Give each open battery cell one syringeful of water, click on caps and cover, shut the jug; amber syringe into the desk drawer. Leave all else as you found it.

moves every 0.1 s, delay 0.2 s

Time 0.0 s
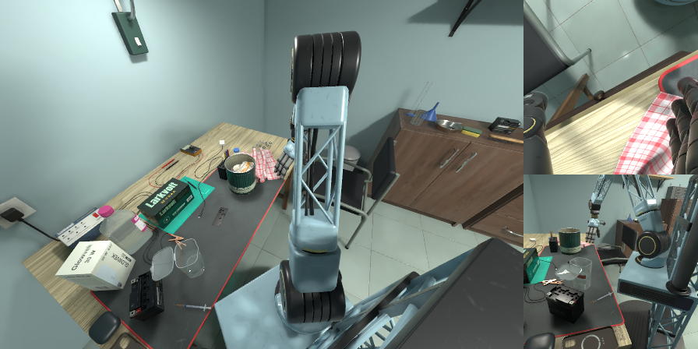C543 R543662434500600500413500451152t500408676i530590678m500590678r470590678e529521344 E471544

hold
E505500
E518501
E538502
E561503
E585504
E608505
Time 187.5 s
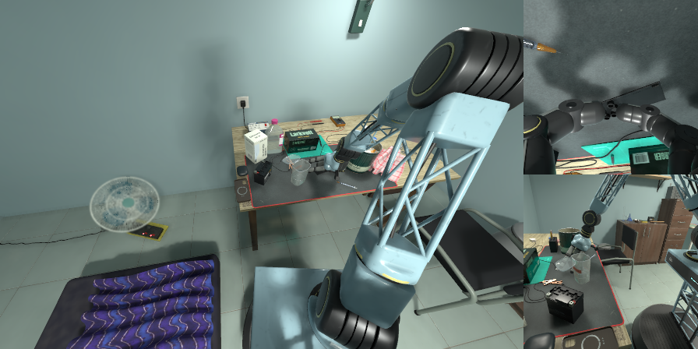C548 R594683421502592539401495516011t500482658i530625657m500516660r470622660e583526325 E502548

R500500500
hold
R500501500
R500502500
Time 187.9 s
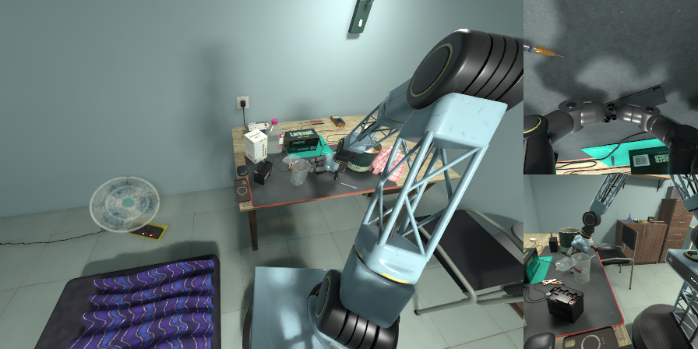C548 R594683421502592539401495516011t500482658i530625657m500516660r470622660e583526325 E502548

R500504500
R500504500
R499504500
R500500500
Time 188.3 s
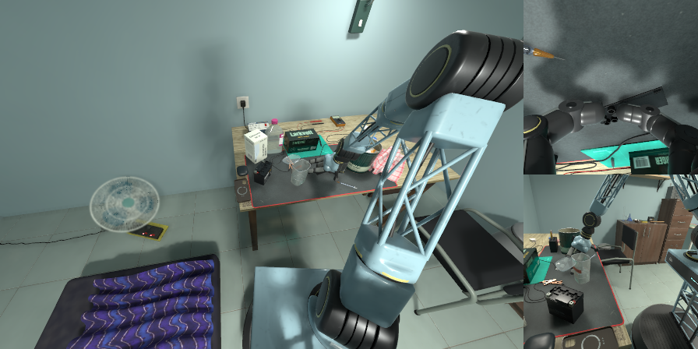C548 R594684421502592539401495516011t500482658i530625657m500516660r470622660e583527326 E502548

hold
hold
hold
hold
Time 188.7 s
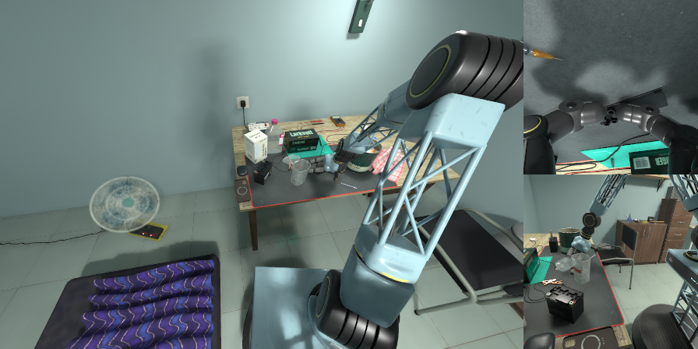C548 R594684421501592539401495516011t500482658i530625657m500516660r470622660e583527326 E502548

hold
Rt500502500m500498500r500503497
Rt500505500m500496500
Rm500495500
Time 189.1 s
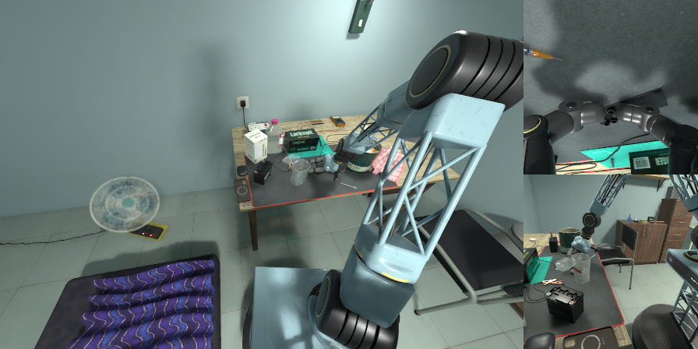C548 R594684421502592539401495516010t500482658i530625657m500516660r470621660e583526326 E502548

Rt500504500m500496500
Rt500504500m500496500
Rm500496500
Rt500500499i500498502m500498499r500503497
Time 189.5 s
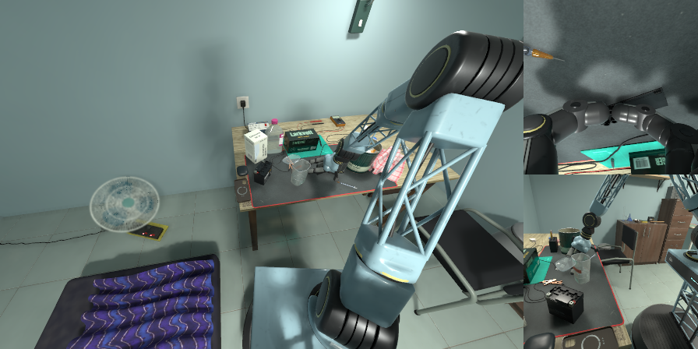C548 R594684421502592539401495516002t500486658i530625657m500511660r470621660e583526326 E502548

Rt500500498i500495504m500497498r500499500
R500500500t500502498i500494505m500495497r500498502
R500499500i500493506m500496498r500498501
R500498500i500492506r500499500
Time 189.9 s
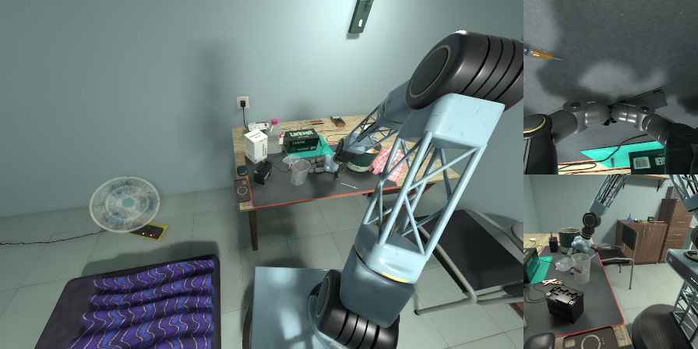C548 R594684421501592539401495516002t500486658i530623658m500511660r470617664e584526326 E502548

R500497500
R501496500i500492506r500502498
Ri500492506
Ri500492505
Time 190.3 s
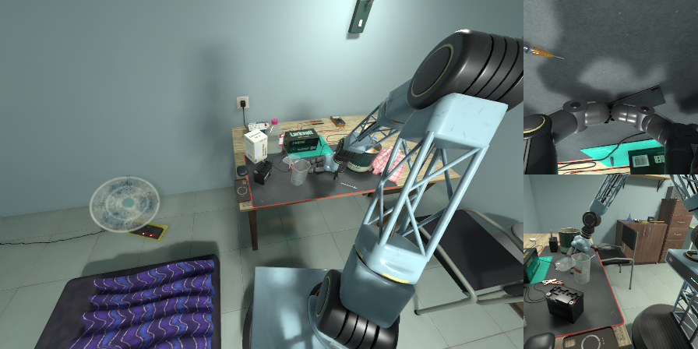C548 R594683421501592539401494516002t500486658i530617663m500511660r470610669e583526325 E502548

hold
Ri500493504
hold
R500493500i500496503
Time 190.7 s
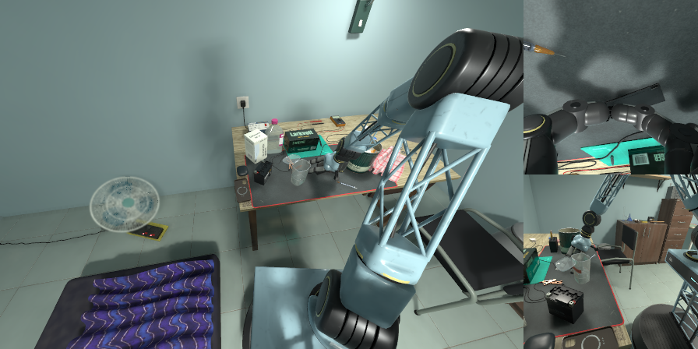C548 R594682421501592539401494516002t500486658i530613666m500511660r470610669e584526325 E502548

R500482500
R499468500i500496503
R498457500i500499501m500497499
R497447501r500506495
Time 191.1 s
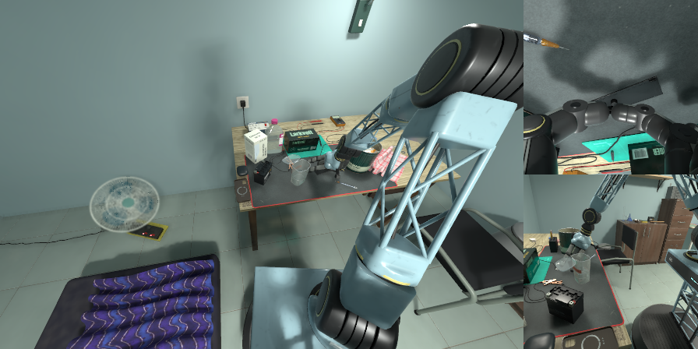C548 R594676421501592540401495516002t500486658i530609669m500511660r470609669e582522320 E502548

R495440502500500500500i500501499
R490438503i500501499m500496498r500507495
R486438504
R478441506498498500500
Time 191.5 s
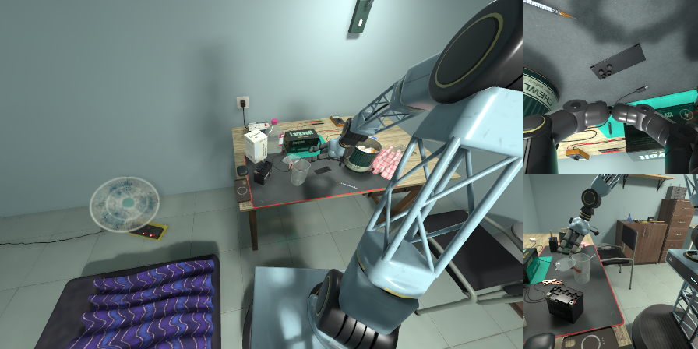C548 R592653421502592540401495516001t500486658i530609668m500511660r470611668e575514307 E502548

R471444508495495501500i500499501r500502498
R463453510489489501500
R457463510482483500500
R453475510478478499500r500496503
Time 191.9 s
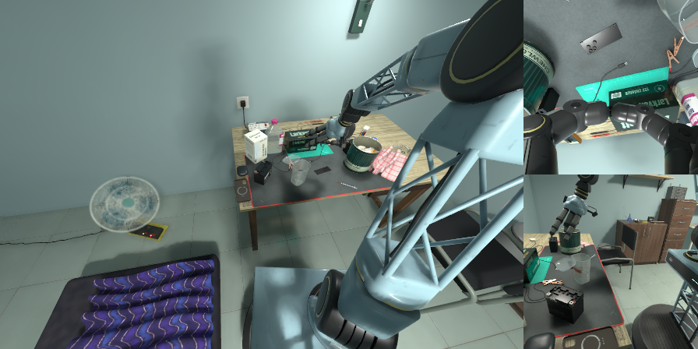C548 R581630424499594534401495509001t500486658i530609669m500511660r470615665e569510300 E502548

R451485509476476498500
R452494507475475496500e493525554
R453502505475475493500
R452508503476476491500
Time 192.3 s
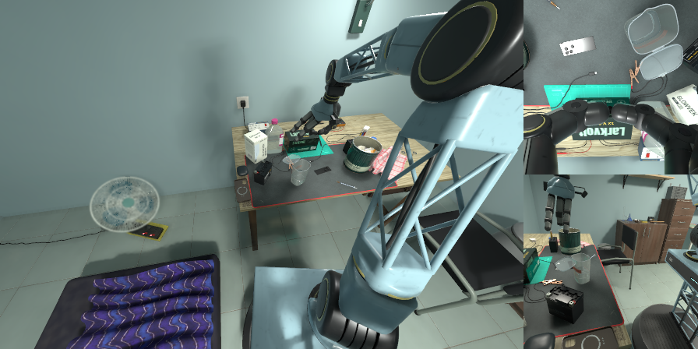C548 R562622426496600502402497478001t500486658i530609669m500511660r470612668e567516315 E502548

R453512501476476489500
R454516499477475488500
R454520497479475486500
R454522494480475484500
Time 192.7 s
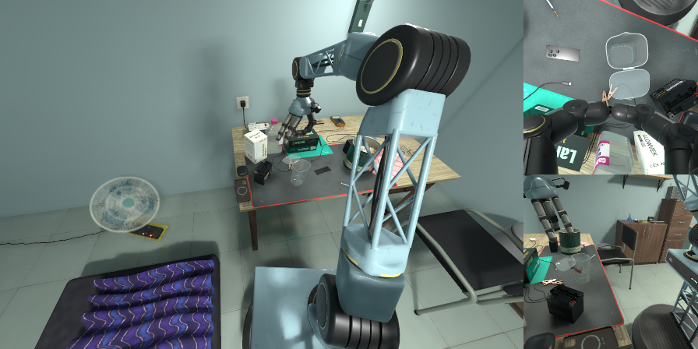C548 R544626426515595472415497447001t500486658i530609669m500511660r470611668e559529336 E502548

R454524493482475482500
R455526492483475480500
R457528489485475478500
R457530487487475477500
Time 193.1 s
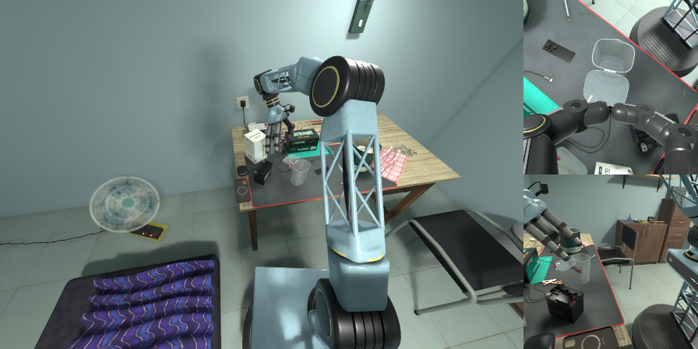C548 R527634423547579461438498422001t500486658i530608669m500511660r470611668e540543350 E502548

R458532485489475477500
R460533484491475477500
R462536483493475476500
R465535483495477478500
